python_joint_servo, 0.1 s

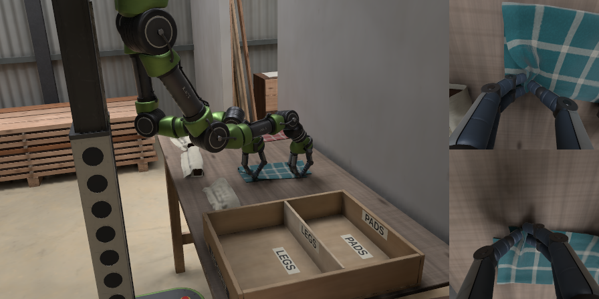R joints -22 22 70 -14 -55 -156, 628 -14 21, -2 2 -100, -100 -5 2, 1, tips 0 -11 146, 12 6 148, -12 9 147. L joints -32 -4 105 -20 -67 -147, 450 28 32, 0 -1 -100, 100 -4 0, 0, tips 0 13 145, 12 -5 148, -12 -3 146. Torso joints 711. Base. Camera -13 -1382 685, 23 91 -35, 97 -26 -4
right.servo_j([-0.392, 0.388, 1.221, -0.238, -0.968, -2.725])
right.gripper.move(0.001)
right.move_thumb(0.000, -0.011, 0.146)
right.move_index(0.012, 0.006, 0.148)
right.move_middle(-0.012, 0.009, 0.147)
left.servo_j([-0.565, -0.073, 1.837, -0.356, -1.163, -2.570])
left.gripper.move(0.000)
left.move_thumb(0.000, 0.013, 0.145)
left.move_index(0.012, -0.005, 0.148)
left.move_middle(-0.012, -0.003, 0.146)
torso.move(0.711)
base.move(0.000, 0.000, 0.000)

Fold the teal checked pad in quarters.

right.servo_j([-0.394, 0.386, 1.226, -0.241, -0.972, -2.723])
right.gripper.move(0.000)
right.move_thumb(0.000, 0.000, 0.142)
right.move_index(0.012, -0.001, 0.144)
right.move_middle(-0.012, 0.001, 0.145)
left.servo_j([-0.565, -0.073, 1.839, -0.356, -1.164, -2.570])
left.move_thumb(0.000, 0.004, 0.142)
left.move_index(0.012, 0.006, 0.143)
left.move_middle(-0.012, 0.003, 0.143)
